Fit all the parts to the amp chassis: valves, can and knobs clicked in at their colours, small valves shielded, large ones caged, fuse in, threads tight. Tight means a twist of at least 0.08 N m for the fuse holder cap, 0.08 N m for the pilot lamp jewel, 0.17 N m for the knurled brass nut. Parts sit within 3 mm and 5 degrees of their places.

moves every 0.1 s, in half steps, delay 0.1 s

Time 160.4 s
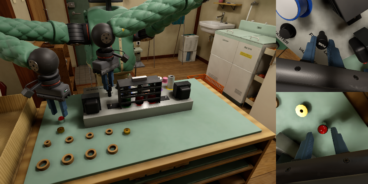C531 R424604382501600500404501527038e313529439 L469590411500600500446500416024e574495470

L501508503
L501506503
L501506503
L502508501
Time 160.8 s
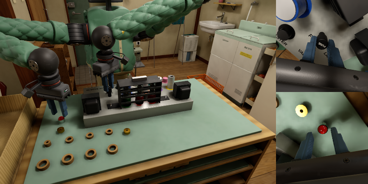C531 R424604382501600500404501527038e313529439 L469593411500600500446500416024e573496469

L502510501e494512489
R501498503 L502512501e494512489
L501496503e499514491
hold
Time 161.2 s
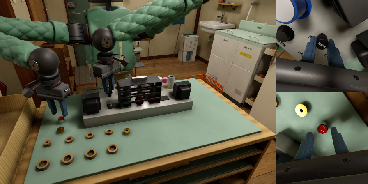C531 R424604382501600500404501527038e313529439 L469594411500600500446500416024e573496469

hold
hold
hold
hold
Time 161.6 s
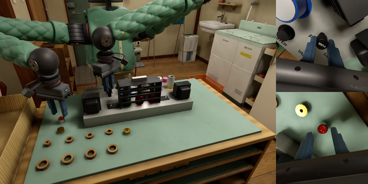C531 R424604382501600500404501527038e312529439 L469593411501600500446500416024e574497469

R502498501
L501502503
L501506503
L501506503
